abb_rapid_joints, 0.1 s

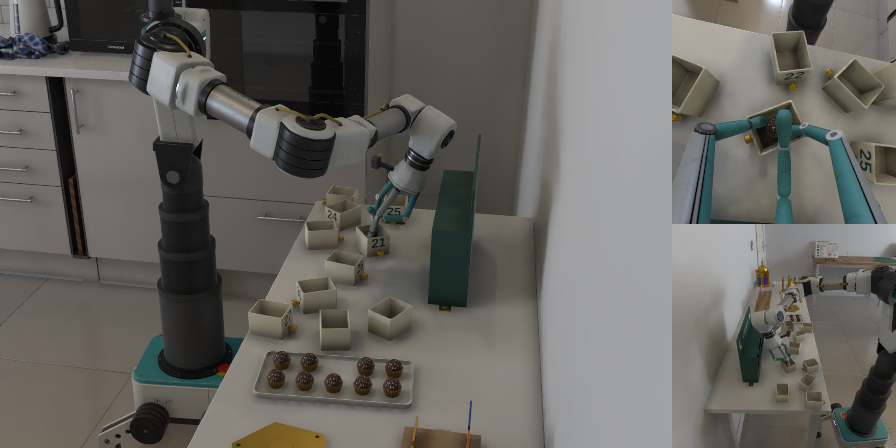R joints 76 35 -86 99 99 -93 -1, 478 -100 32, -40 9 -91, 41 91 -10, 41, tips 0 -35 200, 3 2 198, 37 -21 137. Torso joints 355. Base. Camera 552 -1852 879, -9 90 -42, 100 10 0
MoveAbsJ [75.7,35.0,-85.7,98.6,99.3,-93.2,-0.9], vmax, fine, tool0;
g_MoveTo 41.4;
Set_thumb [0.0,-35.3,199.6];
Set_index [3.3,1.9,197.5];
Set_middle [36.6,-20.9,136.9];
Set_torso [355.0];
Set_base [0.0,0.0,0.0];

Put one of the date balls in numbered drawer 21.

MoveAbsJ [75.7,35.1,-85.7,98.8,99.2,-93.1,-0.9], vmax, fine, tool0;
g_MoveTo 39.0;
Set_thumb [0.0,-29.9,198.8];
Set_index [1.2,-6.3,195.2];
Set_middle [36.7,-21.0,137.0];
